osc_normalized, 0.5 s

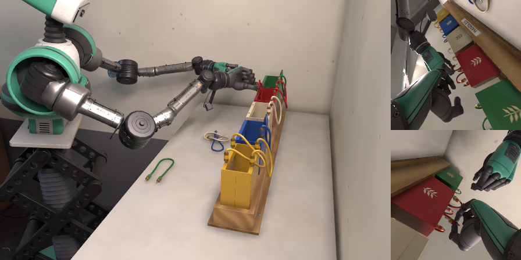R 746 5 212, 94 -31 -12, 31 95 -3, 0, tips 19 35 107, 20 56 108, 6 45 63, -10 43 56, -22 42 50. L 728 146 203, 98 -18 -5, 18 98 -7, 10, tips 17 -29 107, 17 -65 108, 6 -43 74, -10 -40 66, -21 -39 60. Base. Camera 344 -1263 641, 11 90 -42, 99 -13 -1

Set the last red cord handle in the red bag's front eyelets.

[0.009, -0.002, -0.049, 0.000, 0.000, 0.000, 0.99, 0.000, 0.000, 0.000, 0.000, 0.000, 0.000, 0.000, 0.000, 0.000, 0.000, 0.000, 0.000, 0.000, 0.000, 0.000, 0.000, 0.000, 0.000, 0.000, 0.000, 0.000, 0.79, 0.000, 0.000, 0.000, 0.000, 0.000, 0.000, 0.000, 0.000, 0.000, 0.000, 0.000, 0.000, 0.000, 0.000, 0.000, 0.000, 0.000, 0.000]
